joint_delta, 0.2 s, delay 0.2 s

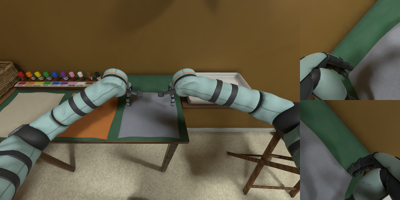R joints 79 47 -62 101 71 -95 99, 606 -102 36, 0 -1 -100, 100 0 0, 65, tips 12 0 105, 18 76 106, 3 79 106. L joints 66 36 -41 101 66 -110 93, 603 100 39, 0 0 -100, -100 0 0, 65, tips 11 -1 106, 20 -80 106, 4 -77 106. Torso joints 145. Base. Head 0 34. Camera 217 0 470, 65 0 -76, 0 -100 0

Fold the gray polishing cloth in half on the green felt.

R489525497577514458560507t500497499i500505499m500503499 L478514499567524450553508t501505499i498498499m499495499 B500500500
